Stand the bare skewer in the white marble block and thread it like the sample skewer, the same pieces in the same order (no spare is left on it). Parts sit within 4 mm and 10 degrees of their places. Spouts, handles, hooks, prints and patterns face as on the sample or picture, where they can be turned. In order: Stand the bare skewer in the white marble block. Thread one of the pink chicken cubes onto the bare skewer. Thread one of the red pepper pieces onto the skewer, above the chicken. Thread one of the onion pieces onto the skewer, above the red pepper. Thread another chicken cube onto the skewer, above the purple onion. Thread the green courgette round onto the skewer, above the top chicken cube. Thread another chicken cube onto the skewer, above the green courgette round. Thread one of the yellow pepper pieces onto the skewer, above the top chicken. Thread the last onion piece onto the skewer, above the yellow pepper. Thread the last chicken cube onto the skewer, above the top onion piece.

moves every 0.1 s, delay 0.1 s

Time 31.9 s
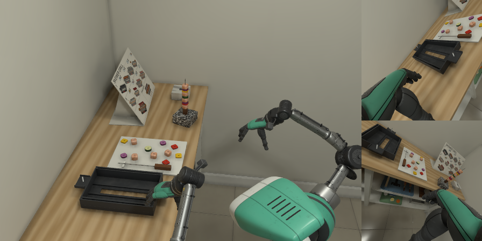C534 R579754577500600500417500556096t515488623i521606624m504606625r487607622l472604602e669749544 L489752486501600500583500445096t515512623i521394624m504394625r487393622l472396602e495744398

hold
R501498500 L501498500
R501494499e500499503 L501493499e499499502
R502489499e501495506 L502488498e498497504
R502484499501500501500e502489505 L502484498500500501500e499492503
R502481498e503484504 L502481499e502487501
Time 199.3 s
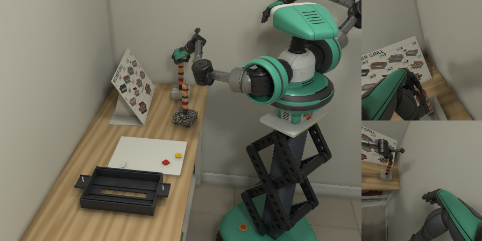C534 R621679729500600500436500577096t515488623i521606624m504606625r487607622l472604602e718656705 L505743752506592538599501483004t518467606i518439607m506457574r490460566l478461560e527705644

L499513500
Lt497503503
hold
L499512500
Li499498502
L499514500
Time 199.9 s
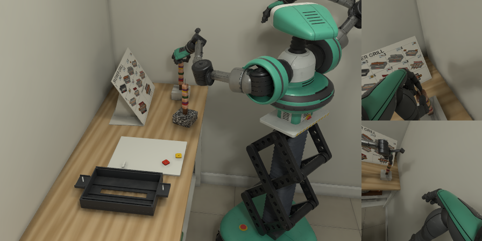C534 R621679729500600500436500577096t515488623i521606624m504606625r487607622l472604602e718656705 L505744752506592538599501483003t518466606i518439608m506457574r490460566l478461560e527705644

L499515500t497504503
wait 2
Li499498503
Lt497505504
L498513500t497508504i498494503
L499508500t497512504i498490503
L499502500t497514504i498489502
L499498500t497513504i498489502
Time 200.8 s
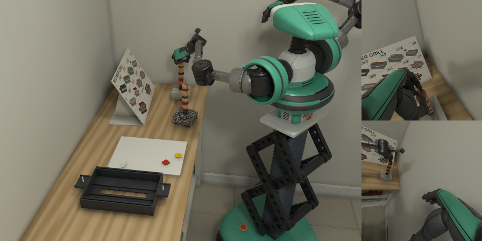C534 R621679729500600500436500577096t515488623i521606624m504606625r487607622l472604602e718656705 L505743752506592538599501483010t517471607i517435609m506457574r490460566l478461560e527705644

L499497500t498509502i500498499
L500498500i501503498
Lt502496497i501505498
Lt502493497
hold
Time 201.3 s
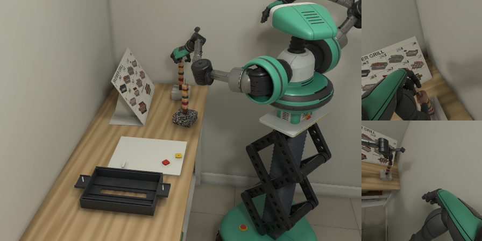C534 R621679730500600500436500577096t515488623i521606624m504606625r487607622l472604602e718656705 L505742752506593537599500483020t516479608i517432608m506457574r490460566l478461560e527704644

Lt501496499
L500500499t500503500i499495500
L500498492t499510501i499489500
L500496484t498512503i498488503
L502494476e483499477
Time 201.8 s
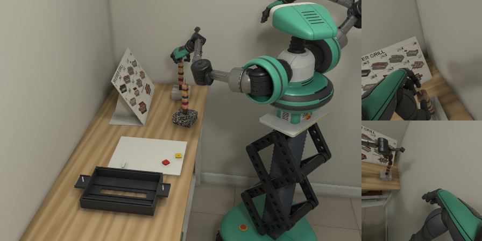C534 R621680730500600500436500577096t515488623i521606624m504606625r487607622l472604602e718656705 L505742750506593537599500483024t516481607i516425608m506457574r490460566l478461560e525705640

L508492470e482498473
L518490467e484500472
L527489467e487501475
L530491470e490500479
L527491474e493499485
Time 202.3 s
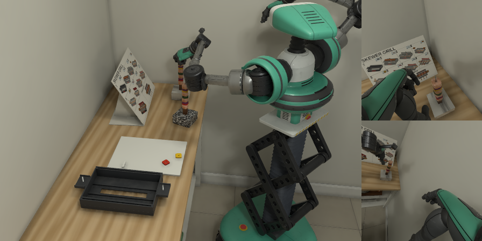C534 R621680730500600500436500577096t515488623i521606624m504606625r487607622l472604602e718656705 L513737733506592538599501483033t515487610i515420611m506457574r490460566l478461560e516705627

L522492479e495499488
L517495484e496498491
L511496489e498499495
L507498493
hold
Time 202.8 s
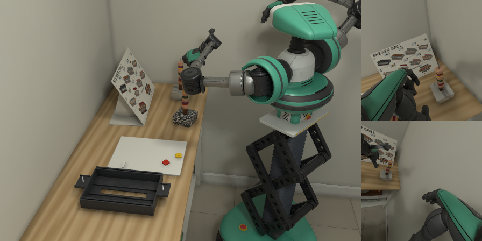C534 R621679730500600500436500577096t515488623i521606624m504606625r487607622l472604602e718656705 L522734724506593537599501483033t515487610i515420611m506457574r490460566l478461560e514704622

hold
hold
hold
L500499500
hold
hold
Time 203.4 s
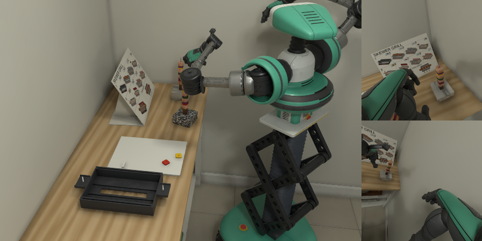C534 R621679730500600500436500577096t515488623i521606624m504606625r487607622l472604602e718656705 L522733724506593537599500483033t515487610i515420611m506457574r490460566l478461560e514704622

hold
hold
hold
hold
hold
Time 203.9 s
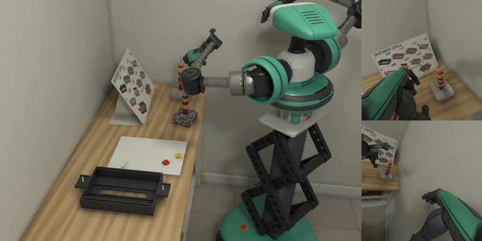C534 R621679730500600500436500577096t515488623i521606624m504606625r487607622l472604602e718656705 L522733724506593537599500483033t515487610i515420611m506457574r490460566l478461560e514704622

hold
hold
hold
hold
hold
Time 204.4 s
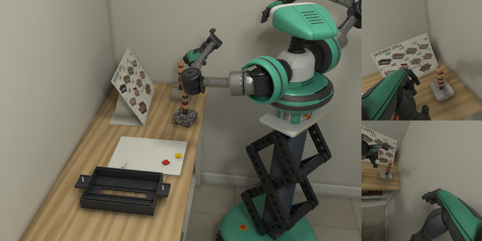C534 R621679730500600500436500577096t515488623i521606624m504606625r487607622l472604602e718656705 L522733724506593537599500483033t515487610i515420611m506457574r490460566l478461560e514704622

done
